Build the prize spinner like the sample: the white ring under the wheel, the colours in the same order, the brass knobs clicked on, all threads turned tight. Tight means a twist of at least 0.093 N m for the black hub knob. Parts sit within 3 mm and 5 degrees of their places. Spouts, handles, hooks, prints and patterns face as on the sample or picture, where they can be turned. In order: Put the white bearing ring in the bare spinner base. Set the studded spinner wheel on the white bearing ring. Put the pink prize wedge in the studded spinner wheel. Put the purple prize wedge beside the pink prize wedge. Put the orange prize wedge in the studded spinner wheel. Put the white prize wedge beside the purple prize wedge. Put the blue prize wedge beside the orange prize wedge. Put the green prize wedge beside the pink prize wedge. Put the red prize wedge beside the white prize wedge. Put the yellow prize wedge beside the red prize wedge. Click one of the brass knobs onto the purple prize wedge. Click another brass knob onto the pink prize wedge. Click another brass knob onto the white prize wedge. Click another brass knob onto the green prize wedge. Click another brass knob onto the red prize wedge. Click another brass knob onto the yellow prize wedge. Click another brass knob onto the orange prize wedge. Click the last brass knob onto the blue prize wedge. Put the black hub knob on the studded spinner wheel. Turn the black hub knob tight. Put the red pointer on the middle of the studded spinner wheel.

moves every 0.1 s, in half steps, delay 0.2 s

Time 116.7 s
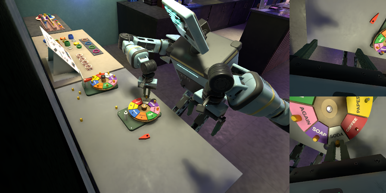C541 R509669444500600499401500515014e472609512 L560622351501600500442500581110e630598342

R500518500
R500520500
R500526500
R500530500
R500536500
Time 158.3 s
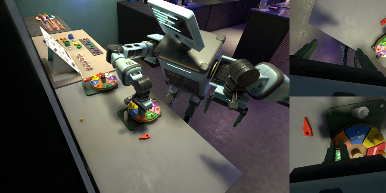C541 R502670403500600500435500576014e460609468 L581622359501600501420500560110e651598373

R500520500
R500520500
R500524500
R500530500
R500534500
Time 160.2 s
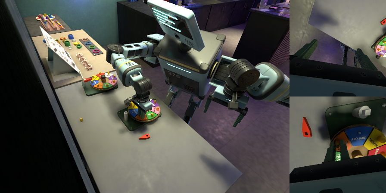C541 R502671403500600499434501576014e460609468 L581622359501600501420500560110e651598373

hold
R500502500
R500500500
R500490500
R498474499
R487456500500494500500
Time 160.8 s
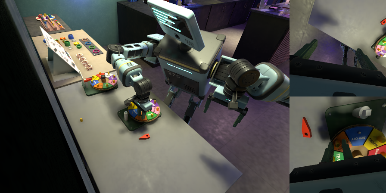C541 R502671403500600500434500576024e460609468 L581622359501600501420500560110e651598373

R474446501502484501503
R455454500502474501500
R441466499502468501500
R436480500502466501500
R438488500502464501500
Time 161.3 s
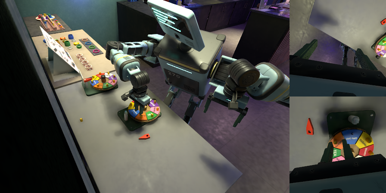C541 R495660403499600500424499565027e458604471 L582622359501600501420500560110e651598373

R441494499501464503500
R441496499501464503500
R438500500504462501500
R434504499504464501500
R436510500502464501500
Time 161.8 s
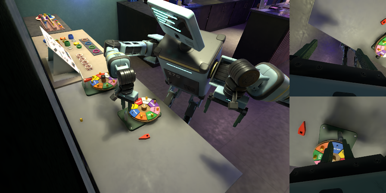C541 R478657403497600502407497537027e454606476 L581622359501600501420500560110e651598373

R438512500502464501500
R439514498502464501500
R441516499504464501500
R441520499504464501500
R441520499502464501500e495504502
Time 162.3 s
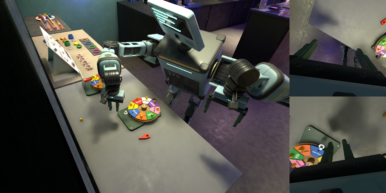C541 R461660403496600504400496504027e452609478 L581622360501600501420500560110e651598373

R436520500502464501500
R438520500504464501500
R438524500504464501500
R439522498504464501500
R437520498504464500500
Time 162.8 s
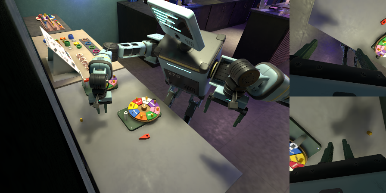C541 R444666403494600506405496470027e452612477 L581622360501600501420500560110e651598373

R439520498503464499500
R439522498502464501500
R438522500504462501500
R439522498504464500500
R439520497504466500500
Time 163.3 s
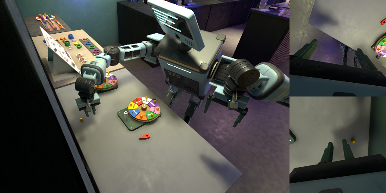C541 R427672403492599507420498440027e455616473 L581622360501600501420500560110e651598373

R452516497504472501500
R468512499501480503500
R483504500499490502500
hold
hold
